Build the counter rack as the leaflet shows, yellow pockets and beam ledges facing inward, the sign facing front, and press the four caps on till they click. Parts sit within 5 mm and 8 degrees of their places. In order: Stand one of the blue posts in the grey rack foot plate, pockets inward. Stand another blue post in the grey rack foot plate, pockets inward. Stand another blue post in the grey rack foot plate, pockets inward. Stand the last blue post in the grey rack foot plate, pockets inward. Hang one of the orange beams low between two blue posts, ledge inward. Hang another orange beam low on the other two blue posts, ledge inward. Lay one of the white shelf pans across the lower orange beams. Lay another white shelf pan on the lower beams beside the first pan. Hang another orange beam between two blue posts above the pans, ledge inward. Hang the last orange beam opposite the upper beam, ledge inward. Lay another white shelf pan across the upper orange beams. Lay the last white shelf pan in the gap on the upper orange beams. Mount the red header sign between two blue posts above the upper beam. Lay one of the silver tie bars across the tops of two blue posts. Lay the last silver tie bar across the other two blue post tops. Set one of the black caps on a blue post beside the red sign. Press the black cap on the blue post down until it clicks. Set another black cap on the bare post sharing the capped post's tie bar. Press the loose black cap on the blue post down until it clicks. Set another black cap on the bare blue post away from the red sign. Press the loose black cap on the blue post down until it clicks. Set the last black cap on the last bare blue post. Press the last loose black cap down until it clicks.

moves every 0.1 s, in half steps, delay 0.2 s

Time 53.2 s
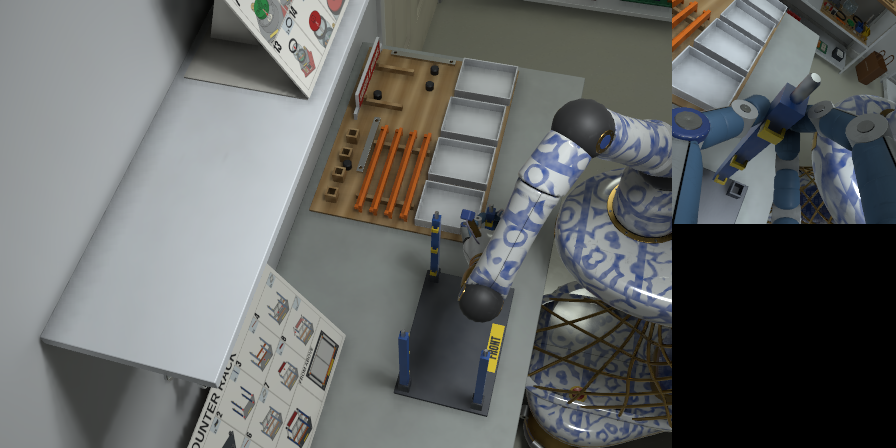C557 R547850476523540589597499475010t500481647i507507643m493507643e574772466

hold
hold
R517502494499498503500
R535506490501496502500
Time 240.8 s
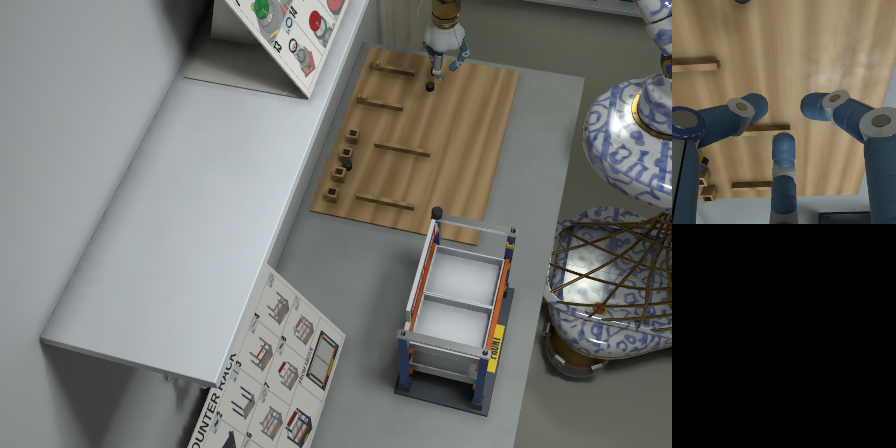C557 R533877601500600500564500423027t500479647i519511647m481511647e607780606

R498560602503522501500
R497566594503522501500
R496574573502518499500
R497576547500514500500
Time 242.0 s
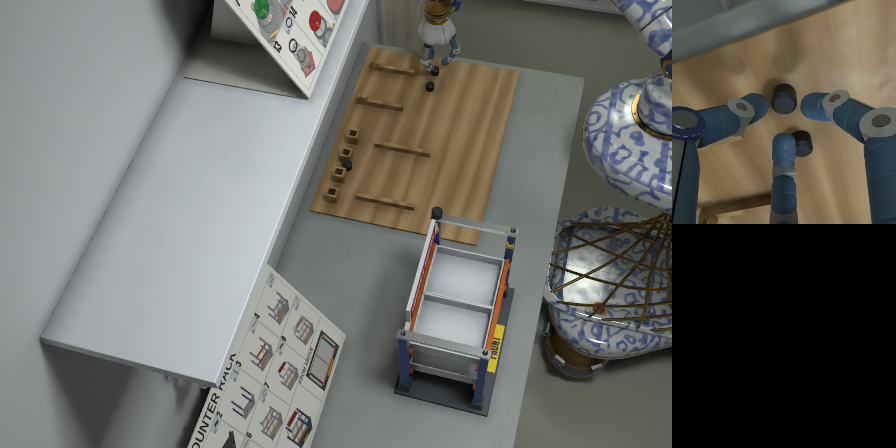C557 R532907636500600500541500409027t500479647i519511647m481511647e602806619

R499522498500514500500
R499526498500508500500
R499526498
R500522500t500503500i497499500m503498500
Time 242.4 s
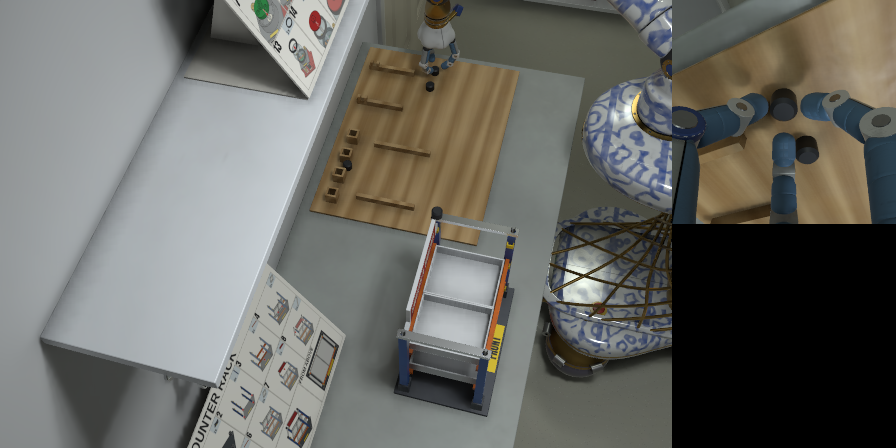C557 R532911635500600500532500405027t500479647i519511647m481511647e601808618

R500514500t500506500i496497500m505497500
R500508500i496497500m505497500
Rt500506500i495497500m505497500
Rt500502499i498499499m503499499
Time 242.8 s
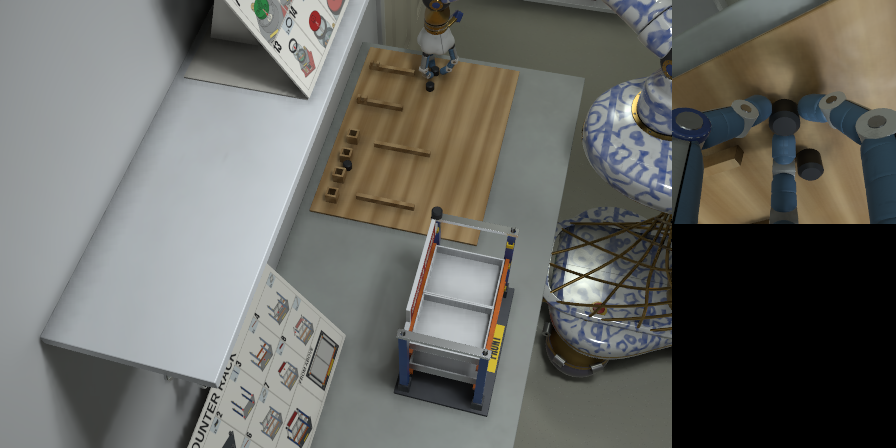C557 R532915635500600500531500405020t500482647i517509647m484509647e599810618

Rt500505497i494497496m507496496
Rt500508496i490494494m511494494
Rt500509496i488494494m512493493
Ri489494495
R500496500
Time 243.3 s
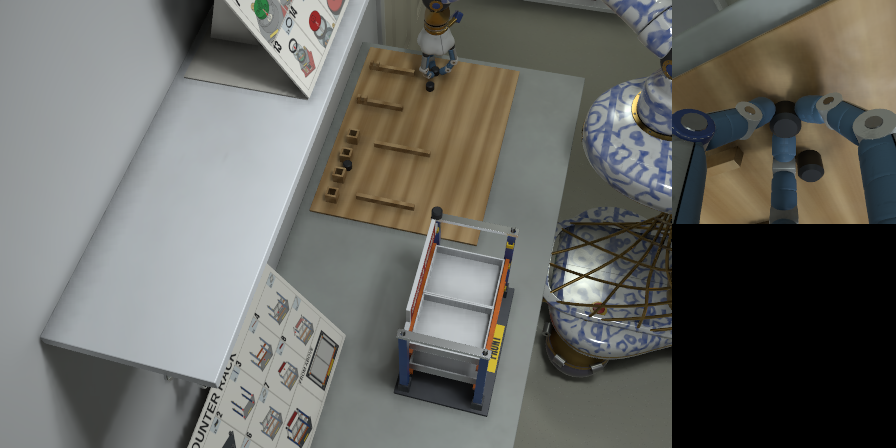C557 R532915635500600500531500405017t500484646i515508646m486508647e599811618

R500478500
R501460497500502500500
R502444489500508500500
R503434473500518500500
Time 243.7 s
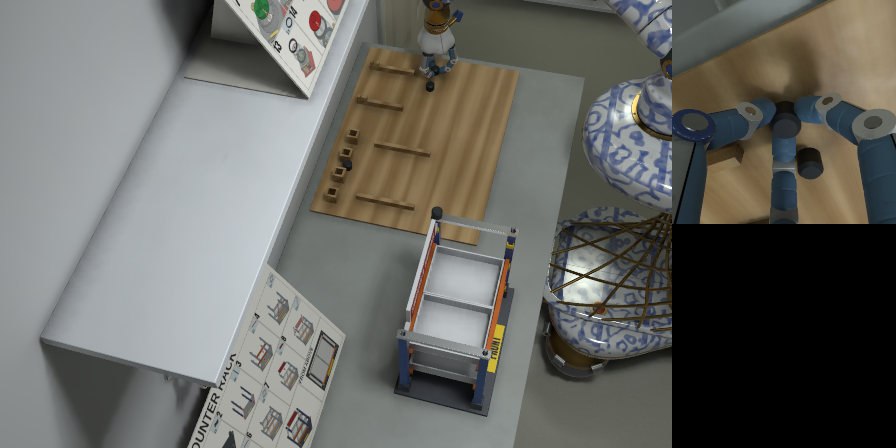C557 R532914635500600500531500405016t500485646i515508646m486508646e600809618

R507426447500528500500
R512424424500538500500
R515430408499542498500
R515440402499542498500e512428456
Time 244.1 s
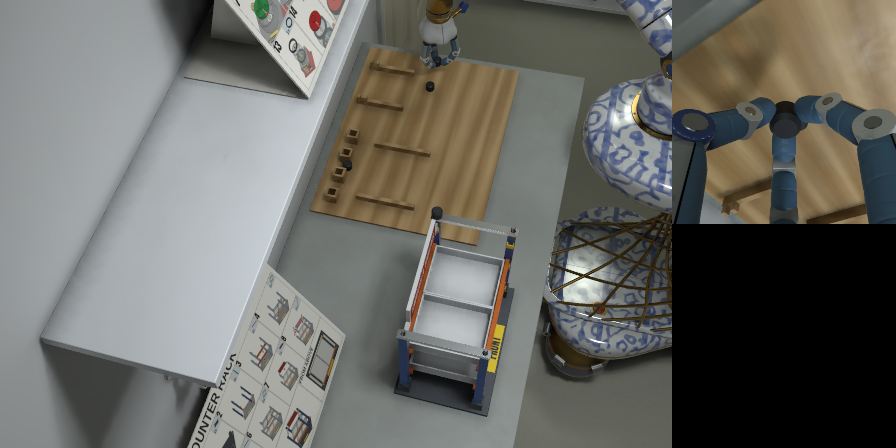C557 R533900629500600500519501402016t500485646i515508646m486508646e602797615

R515446397498540501500e511434452
R516448395498540501500e510438444
R515450391497540499500e509444440
R515452391497538499500e507450440
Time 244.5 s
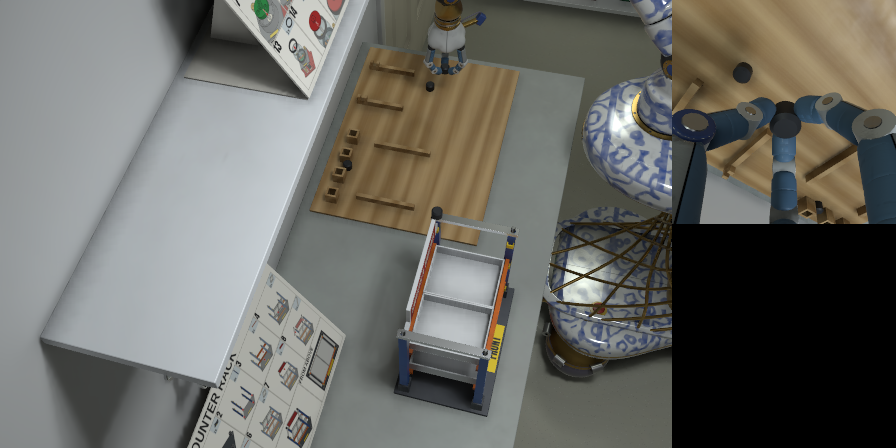C557 R536886609500600501488501401016t500485646i515508646m486508646e605780605

R516452393499538498500
R516452393499538498500
R515452391498538501500
R513452392498538501500
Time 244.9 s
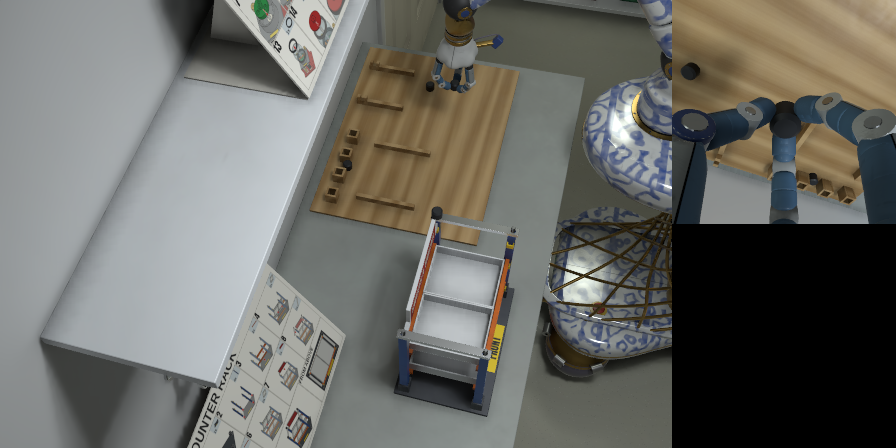C557 R540876586500600501460501409016t500485646i515508646m486508646e607768591

R514452394497538499500
R514452394499536498500
R514452394500536500500
R516452393498536501500i489496495m510493494
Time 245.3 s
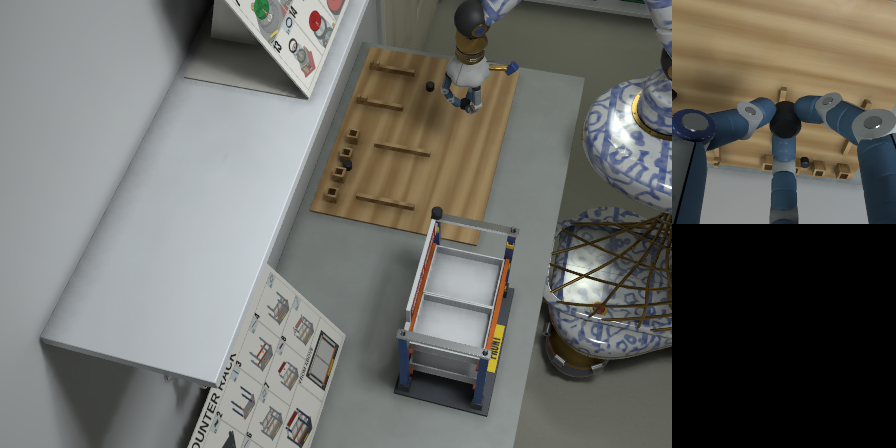C557 R543865563500600501435501424016t500485646i515508646m486508646e611760577

R516452393498536501500
R514454394497538499500
R514454394497538499500
R514454395500536500500
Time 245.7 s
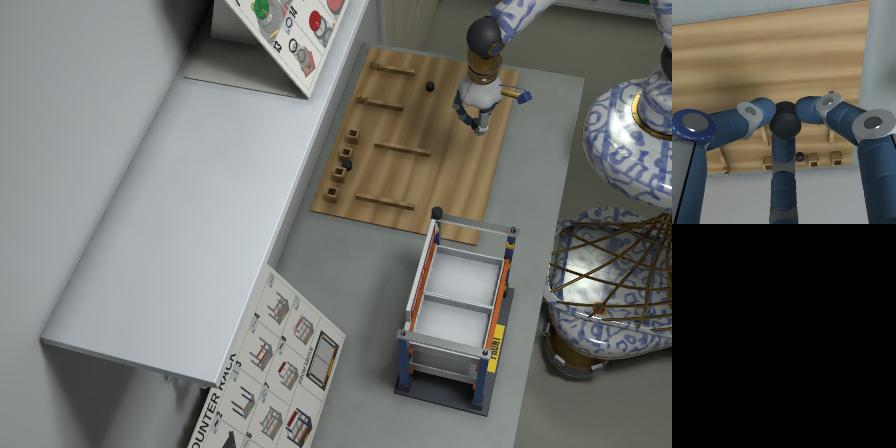C557 R546856542500600502419501442016t500485646i515509646m486508646e614756565

R516456395500536500500
R516460393498536501500
R515464391498538501500i490494495m512494494
R516468388500538500500
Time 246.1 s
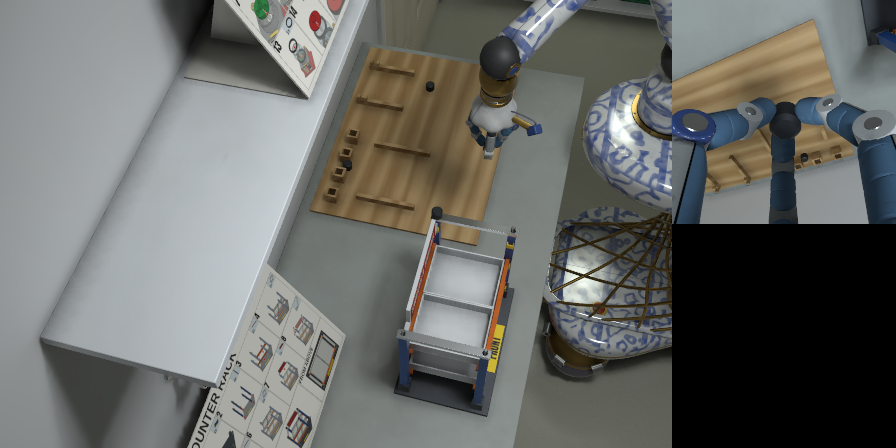C557 R549845516500600502405501470016t500485646i514509646m486507646e614755556

R516476388500538500500e472520455
R517488390498540501500
R515512404498536501500
R515532421498530501500
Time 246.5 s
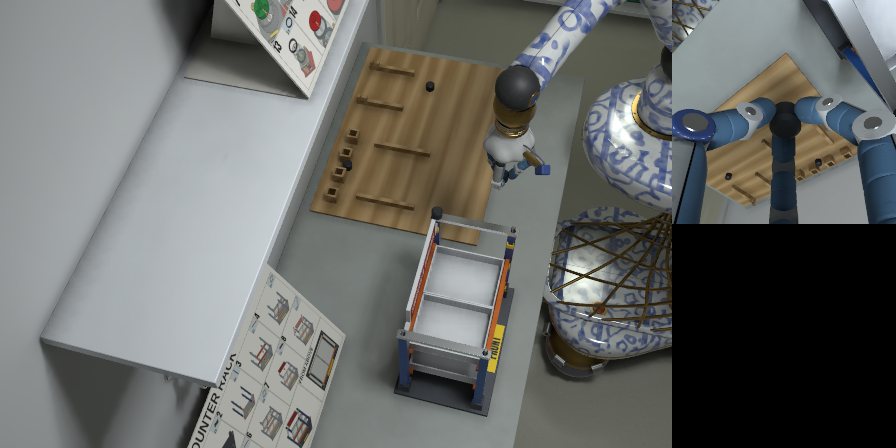C557 R553838492501600503400501498016t500485646i514509646m486508646e610758546

R509542452498518501500
R504540482498508501500
R501524496
hold
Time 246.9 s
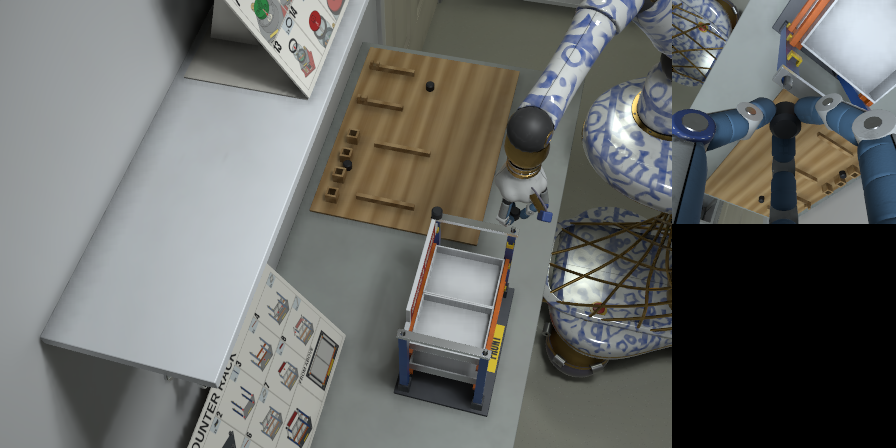C557 R556843475501600502402501519016t500485646i514509646m486508646e605763536

hold
hold
R500502500
R499506498
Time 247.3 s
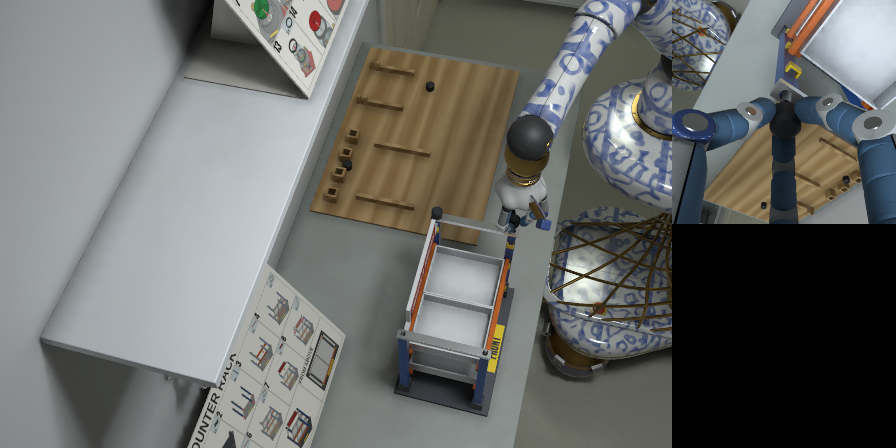C557 R556847474501600502402501521016t500485646i514509646m486508646e604764535

R501508497
R501510497
R501510497
R499510498
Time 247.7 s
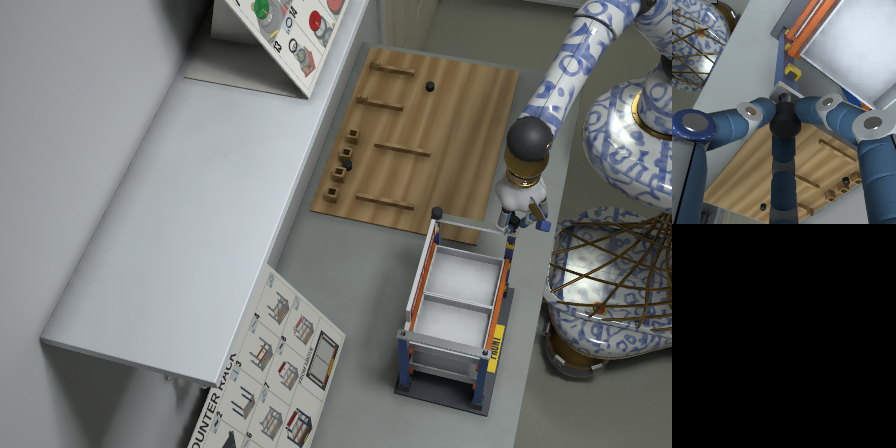C557 R556848474501600502402500520016t500485646i514509646m486508646e604764535

R500510500
R503510501
R503510501
R500510500
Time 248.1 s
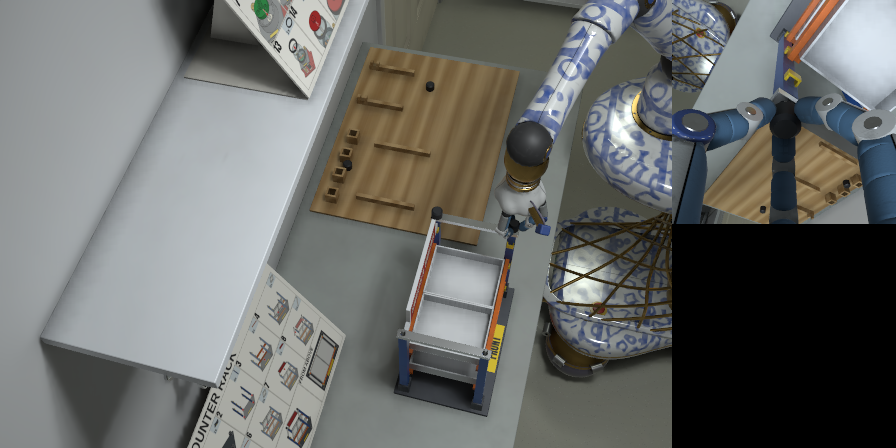C557 R556850474501600502402500520016t500485646i514509646m486508646e603765535

R500508500
hold
R500500500
hold
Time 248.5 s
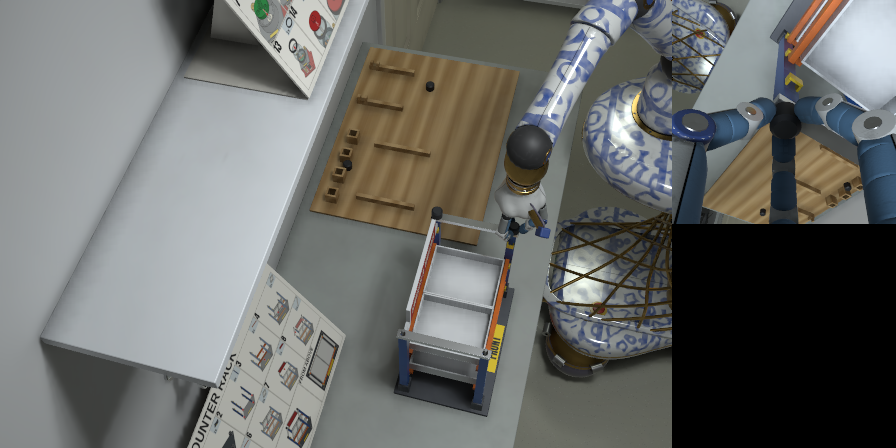C557 R556852474501600502402501520016t500485646i514509646m486508646e603765534

hold
Rt500508496i490494495m512495494
hold
hold
Rt500507497i491495496m510495495
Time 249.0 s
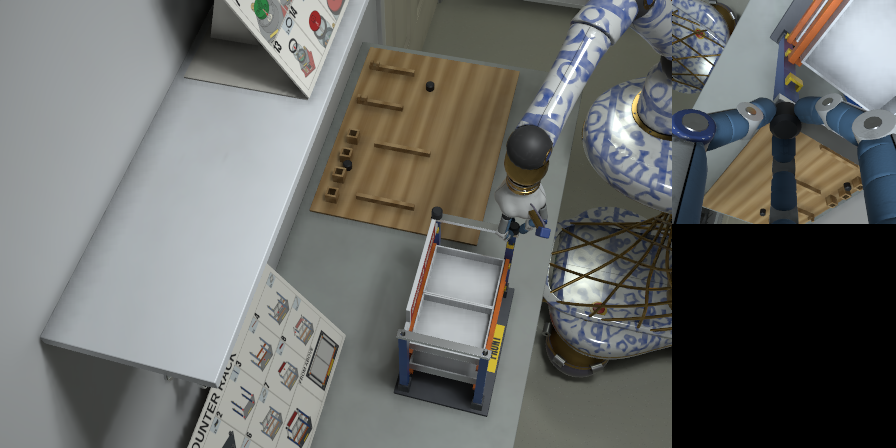C557 R556852474501600502402500520016t500485646i515509646m486508646e603765534

Rt500503499i496498498m505497498
Rt500499500i500501500m499500500
Rt500499500i501500500
Rt500498500i501501500m499501500
Rt500498500i502501500m499501500
Rt500496500i503502500m497502500
Ri503502500
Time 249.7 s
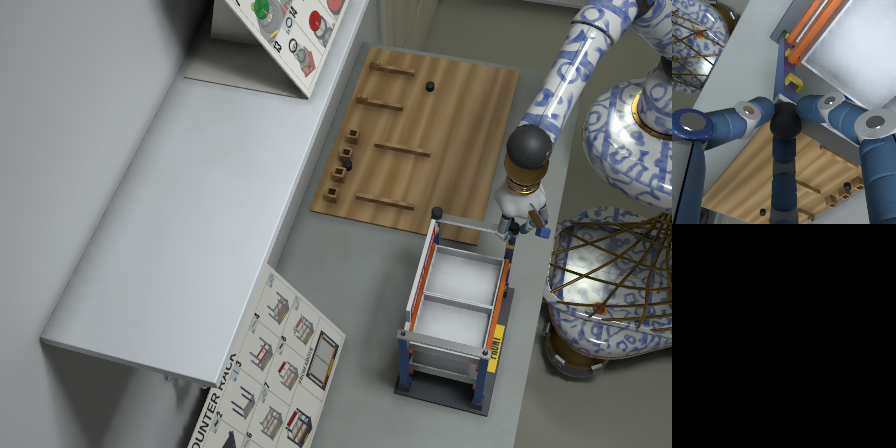C557 R556852474501600502402500520019t500484646i516509646m485509647e603765534

Rt500497500i501501500m497501500
Rt500498500i501500500
hold
R501496502t500499500
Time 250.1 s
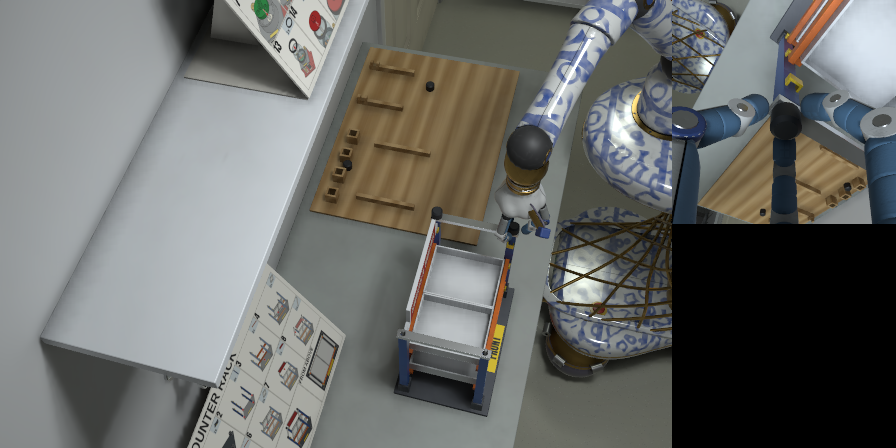C557 R556852474501600502402500520027t500479646i519511646m481511647e603765534

R501490502
R500488500
R500488500t500501500i499500500m502499500
R500488500t500505500i496498500m505497500
R500488500
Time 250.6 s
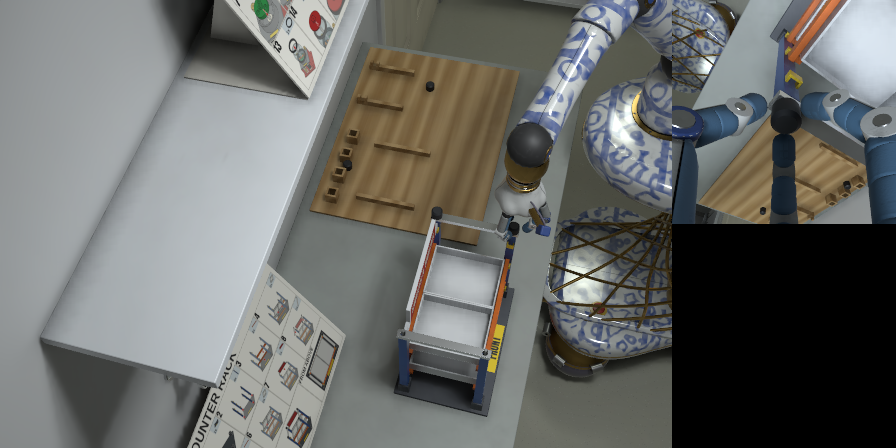C557 R556851474501600502402500520028t500478646i519511646m481511647e603765535

R500488500t500505500i496498500m505497500
R500488500498500501500t500505500i496498500m505497499
R500490500496500501500t500505500i496498500m505497499
R501494502t500505500i496498500m505497500
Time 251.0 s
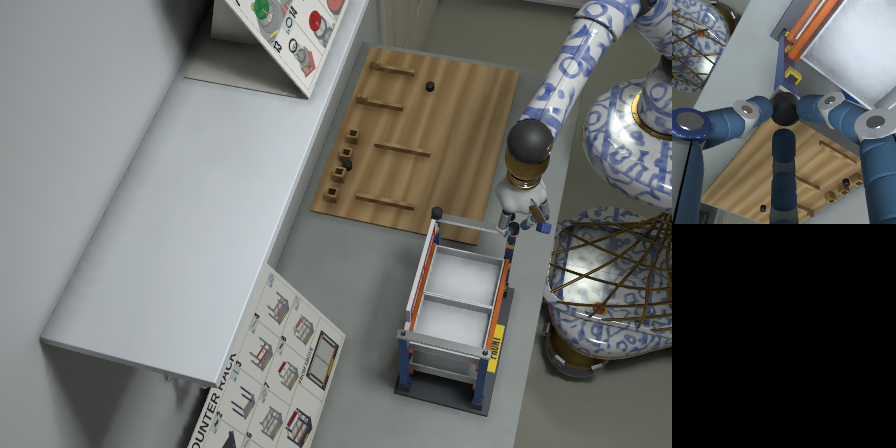C557 R556848474501600502402500520019t500483646i516509647m485508647e604764535

Rt500505500i496497500m504498500
R498502501t500505500i496497500m504498500
R498506501t500505500i496497500m505497500
R500510500t500505500i495498500
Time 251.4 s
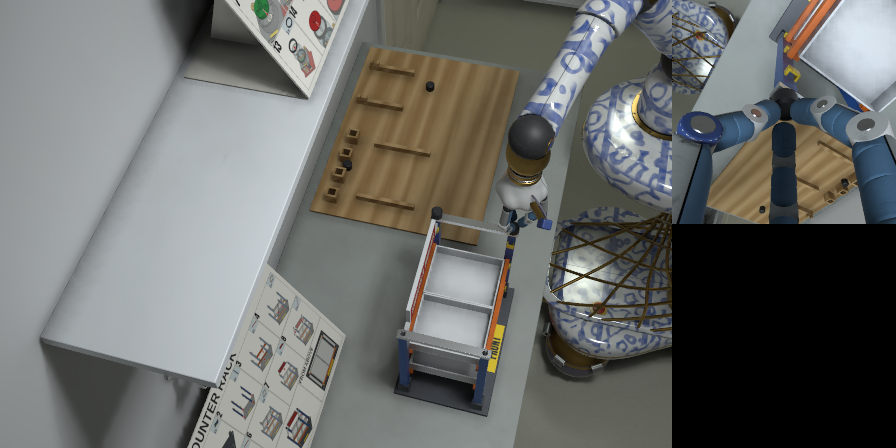C557 R556847474500600500402500520007t500489647i511507647m491505647e605763536

R502512499t500501499i498500499m502499499
R500516500500500500500t500504497i494497496m506496496
R500520500t500505496i492496495m508495495
R500524500
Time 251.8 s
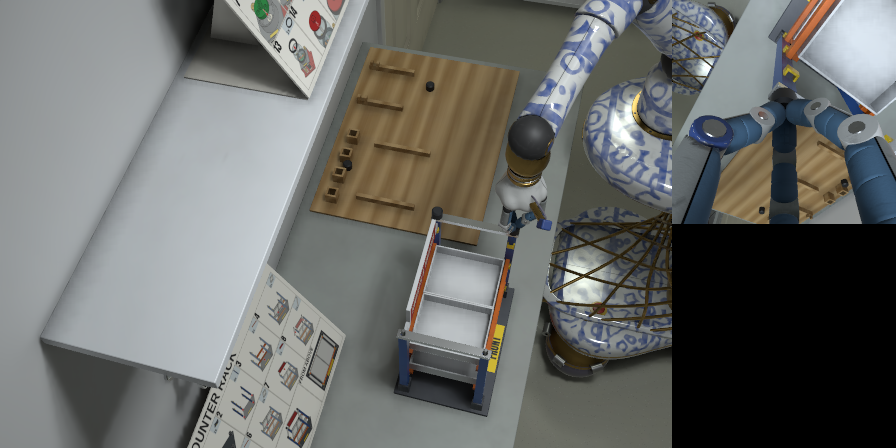C557 R556847474500600500402500520002t500492647i509505648m493504648e604763536

R500528500
R500532500
R497502499500500500500
hold
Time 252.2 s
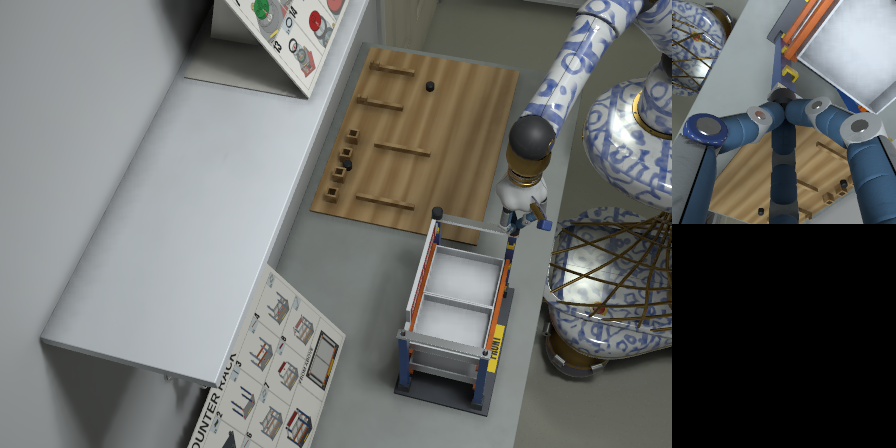C557 R556848474499600499402499520003t500492646i510504646m492504646e604763536

R500504500
Rt500506498i493497497m507496496
Rt500507497i492496496m508495495
Ri491495494m509494494
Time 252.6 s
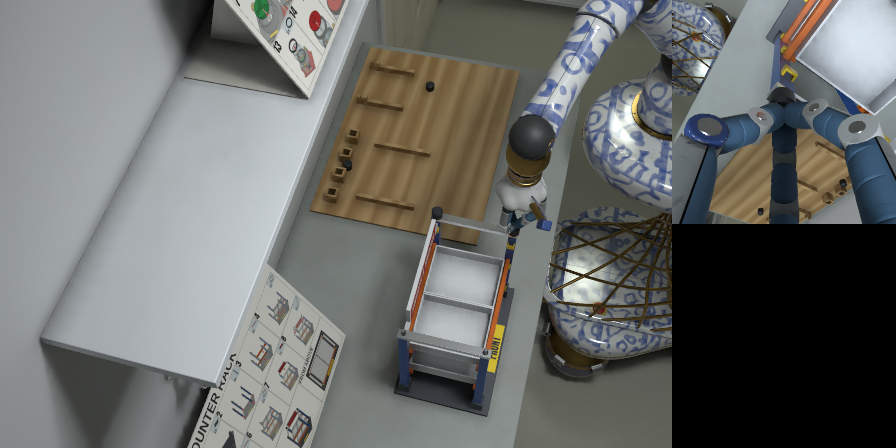C557 R556848474499600499402499520000t500493646i507504646m495504646e605763536

R500502500t500508496i490495494m510494494
R501490502501500497500
R501474502
R505462502
R508462506
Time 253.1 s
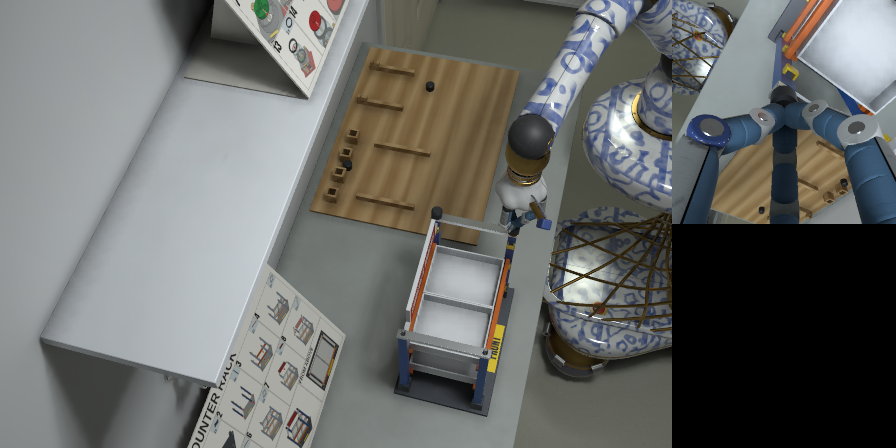C557 R556846474500600500402500520000t500494646i507504645m495504646e605763536

R506474506
R503490503
hold
R500500500
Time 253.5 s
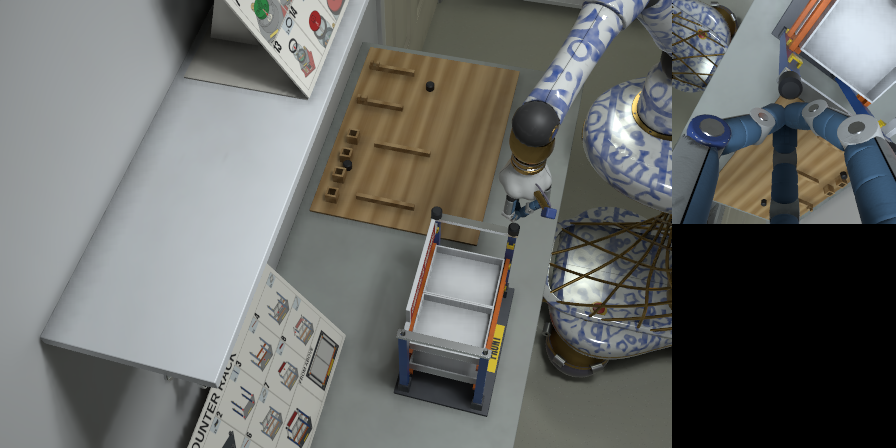C557 R557840475500600500402500520000t500494646i507504645m495504646e607761537

R501498502t500505498i494497497m507495496
R510494511t500502499i497498498m504497497
R522486526t500493500i504503500m496502499
R526486557t500486500i510506500m488507500
R521496586t500486501i511507501m487507501
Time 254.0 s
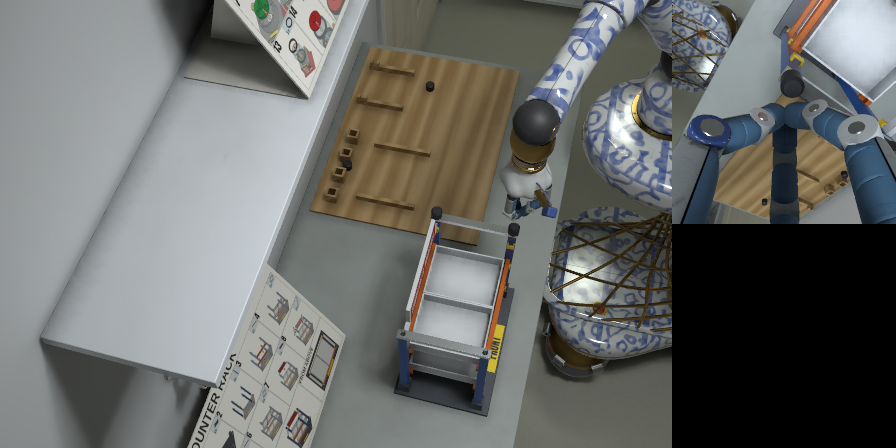C557 R557839475500600500402500520000t500493646i507504646m494504646e609760538

R509512605500502500500m490505501
R494524612
R482532614502502499500t500499500
R477536612502502499500
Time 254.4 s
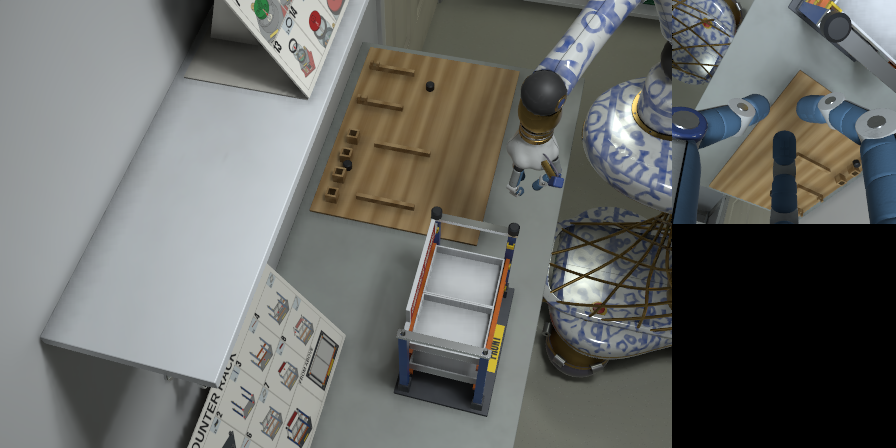C557 R562839492499600499402500521025t500479647i517510646m483510646e619753546

R475540610
R472540609
R470540610503502501500
R470542608
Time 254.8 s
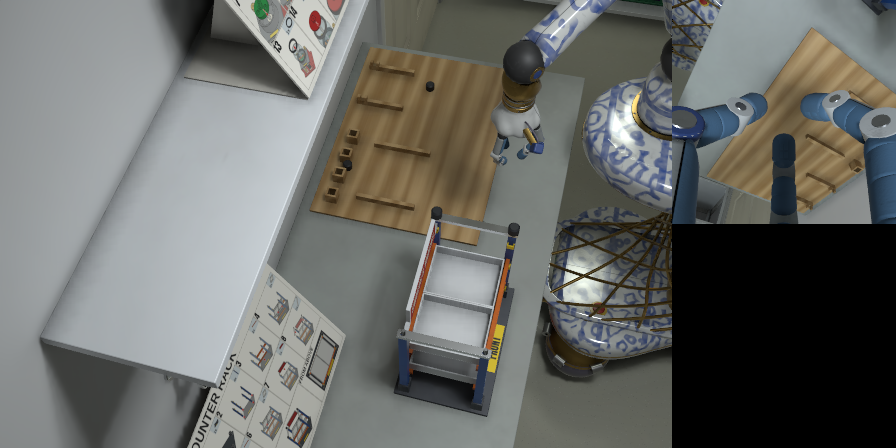C557 R558847517500600499402500522028t500478647i519511647m481511646e623751553

R470542608500502500500
R470544608
R470544608
R470542608503502501500e465520546
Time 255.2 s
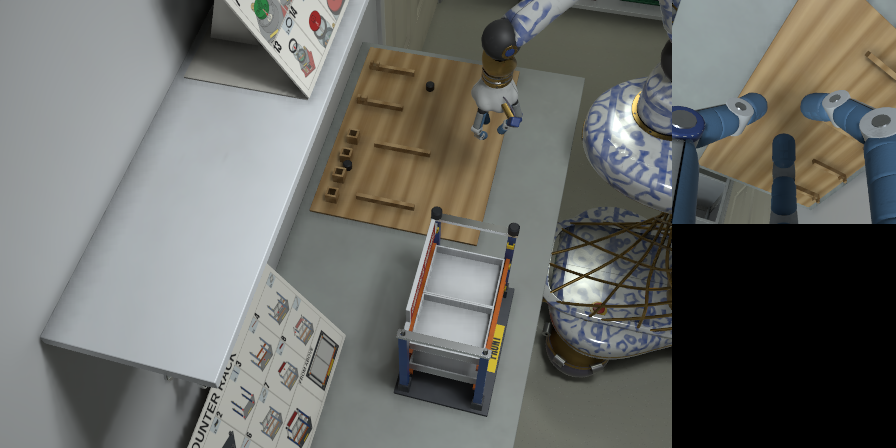C557 R551856540500600499403500523028t500478647i519511647m481511646e620753559

R470542608
R468544609
R469546606
R469546606
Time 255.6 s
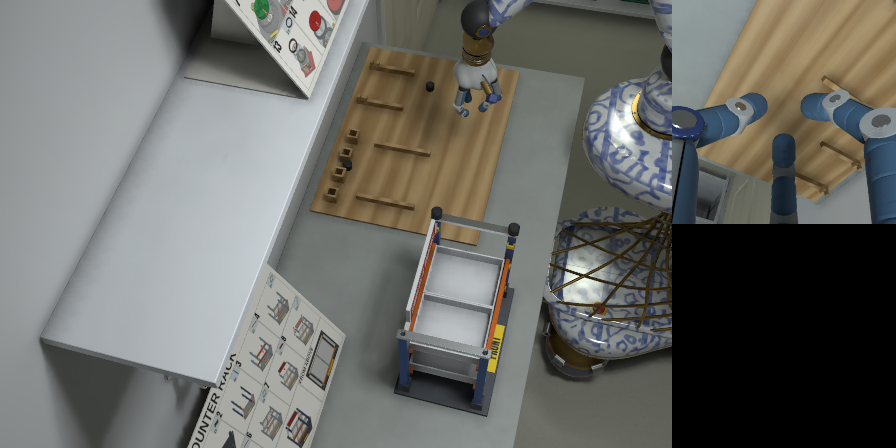C557 R545865564500600499403500524028t500478647i519511647m481511646e612757569

R469546606503502501500
R469546606
R468548604
R470552603501502502500
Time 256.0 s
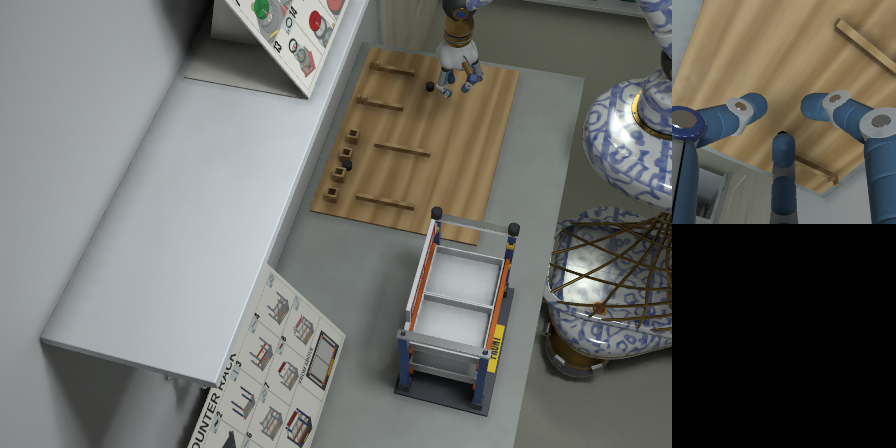C557 R538876587500600499403500525028t500478647i519511647m481511646e604766580

R471558599
R471564595503502501500
R476572576
R482576553501502502500
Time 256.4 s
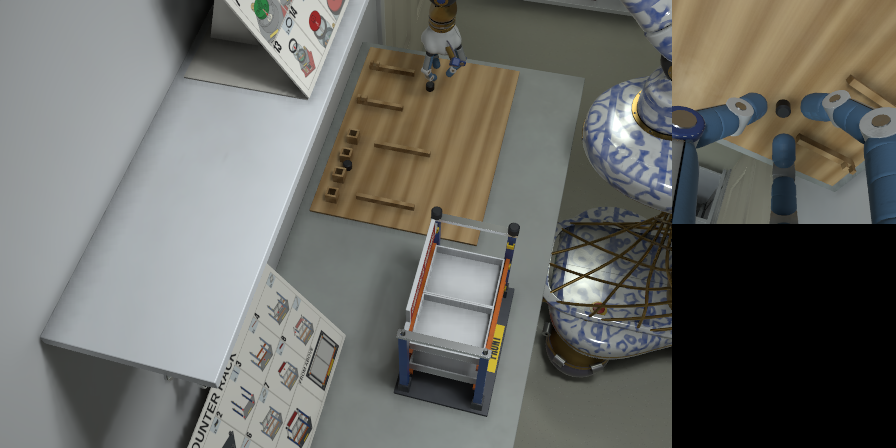C557 R531887609500600499403500526028t500478647i519511647m481511646e596778592

R489568529
R495556510
R497534499
R499514496
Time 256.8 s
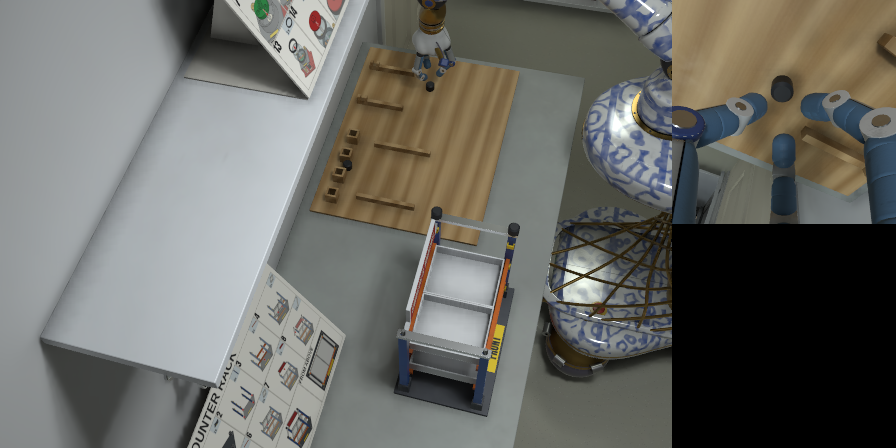C557 R528903622500600499404500527028t500478647i519511647m481511646e590793600

R499502498
hold
hold
R502504499500494500500
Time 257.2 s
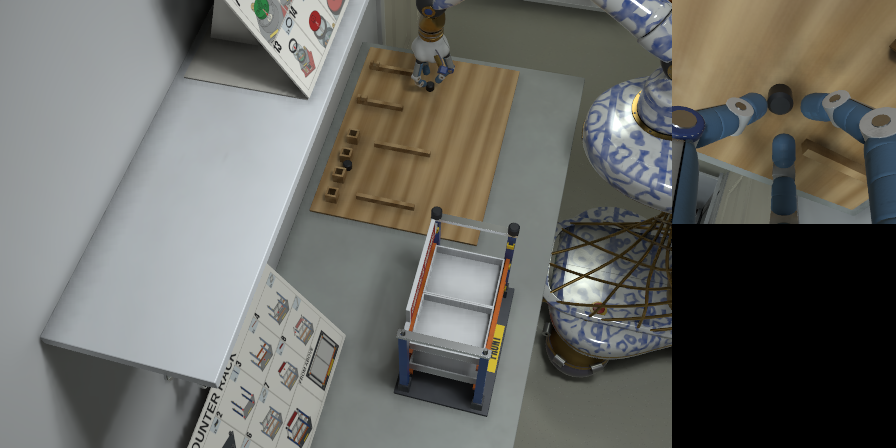C557 R527908622500600500404500527028t500478647i519511647m481511646e589796600

R503510503500484500500
R503518503500484500500
R503524503500490500500
R503526501
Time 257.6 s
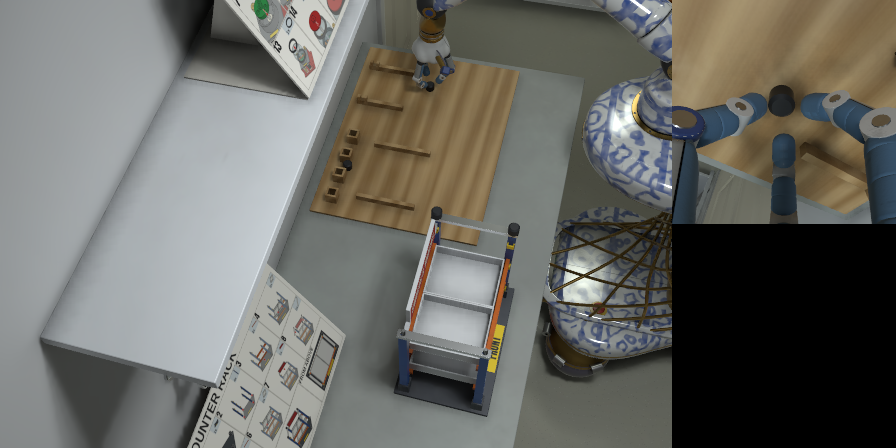C557 R528909622500600500402500522028t500478647i519511647m481511646e589797601

R501526502t500502500i499499500m501500500
R500518500t500506500i496497500m504498500
R500508500
Rt500506500i495497500m504498500
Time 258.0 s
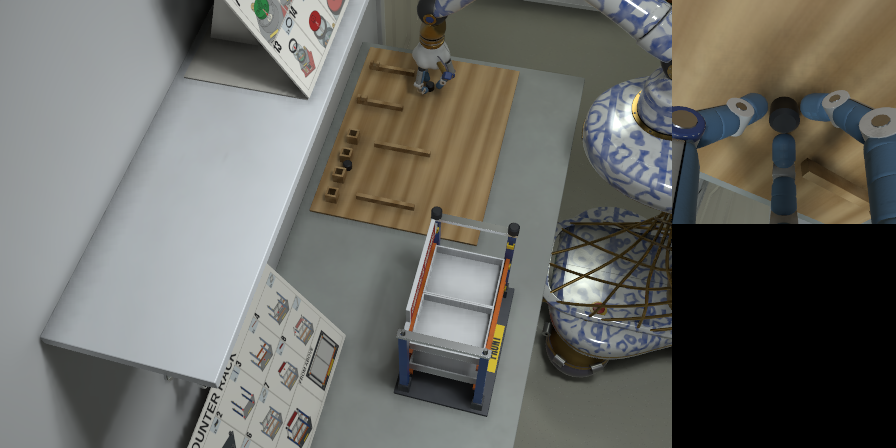C557 R528915623500600500402500517027t500479647i518511647m481511646e588800602

R500502500t500506500i495497500m504498500
Rt500500499i500500499m502499500
Rt500504498i495497497m504497498
Rt500507496i490494494m508495495
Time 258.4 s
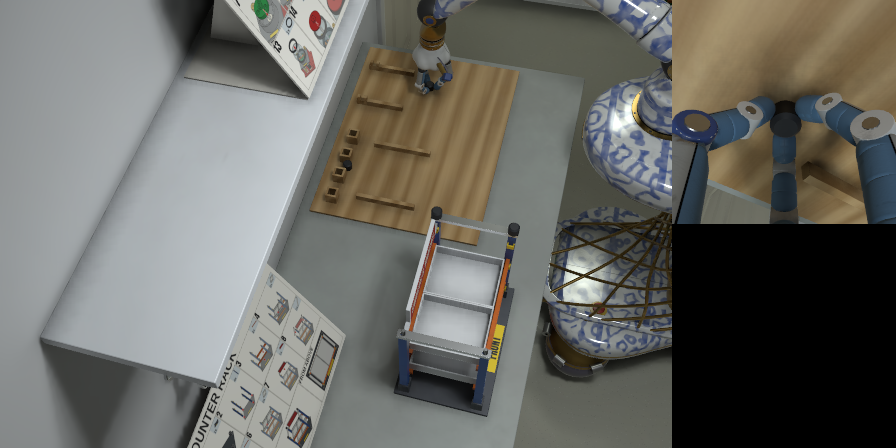C557 R528915623500600500402500517018t500484648i515509648m485509647e588801602

Rt500510496i488492494m511494494
hold
Rt500509496
R500494500
